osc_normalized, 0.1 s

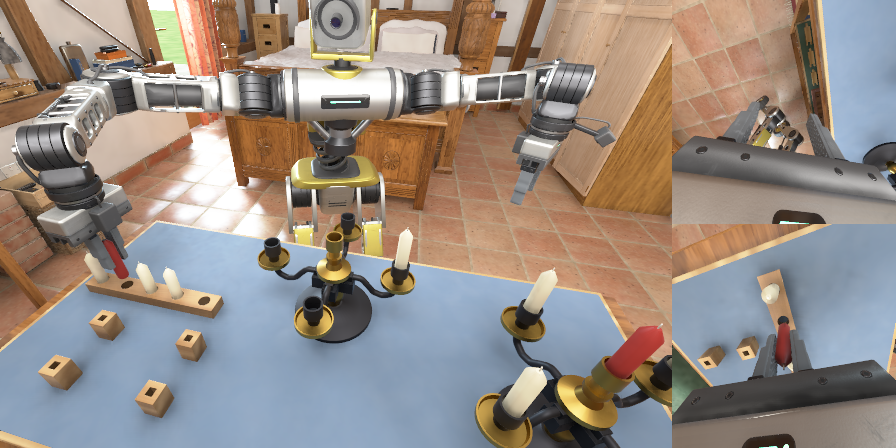R 424 -460 104, 0 0 -100, -92 40 1, 18. L 371 340 166, 0 0 -100, 66 -75 0, 67. Base. Camera 889 -120 488, -80 10 -59, 12 99 1

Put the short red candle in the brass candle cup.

[-0.005, 0.065, 0.122, 0.001, -0.003, 0.007, 1.00, 0.000, 0.000, 0.000, 0.000, 0.000, 0.000, -0.22, 0.000, 0.000, 0.000]
